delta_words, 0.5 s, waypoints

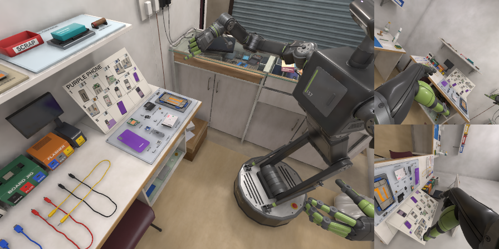R 4 465 892, -81 56 20, -27 -4 -96, 72, tips 15 -12 123, 15 106 124, 6 43 74, -10 40 66, -21 39 60. L 339 464 182, -48 18 86, 88 11 47, 96, tips 15 12 123, 21 -106 124, 4 -106 125, -13 -107 122, -28 -104 102. Base. Camera 773, -1 75 66, 100 1 0

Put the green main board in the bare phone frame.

R right 49 down 109 near 28 tipnear 8 ccw 5 tipright 37 close 1t500500500i500500500m500500501r500500500l500500500 L right 0 tipaway 0t500500500
